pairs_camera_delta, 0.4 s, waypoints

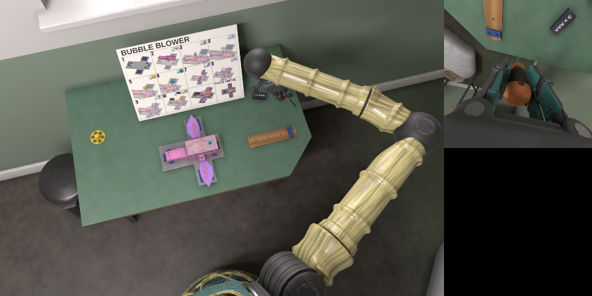R 212 -198 1370, 45 23 86, -18 -92 34, 30. Base. Camera 2141, 0 -35 -94

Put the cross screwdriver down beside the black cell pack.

position x=+0 y=+9 z=+23 rotation rx=+0.1 ry=-0.1 rz=-0.2 grip=-10 | base forward=+0 left=+0 turn_left=+0.0
